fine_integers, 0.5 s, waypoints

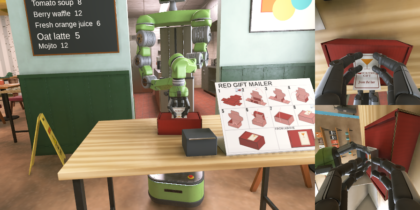R 505 91 124, 91 11 -40, -40 -5 -91, 22, tips 18 -19 146, 18 19 146, -18 19 146, -18 -18 146. L 582 99 97, -5 -1 -100, 12 -99 0, 23, tips 19 20 147, 18 -19 146, -18 -20 147, -18 20 146. Base. Camera 1566 222 368, -95 -23 -22, -22 97 -4
50523,9082,12350,-15776,14035,-9140,2159,1835,-1908,14631,1842,1851,14634,-1842,1869,14649,-1842,-1813,14608,58186,9873,9705,31273,1854,-826,2262,1857,1953,14651,1842,-1909,14619,-1842,-1997,14656,-1842,1976,14625,0,0,0

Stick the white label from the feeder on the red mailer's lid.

45608,8516,12721,-15781,14047,-9147,2178,1835,-1897,14631,1842,1930,14617,-1842,1931,14650,-1842,-1905,14634,58017,9941,8966,31287,1854,-1075,3155,1857,2242,14755,1842,-2509,14919,-1842,-1947,14709,-1842,1981,14619,5,-1,-2
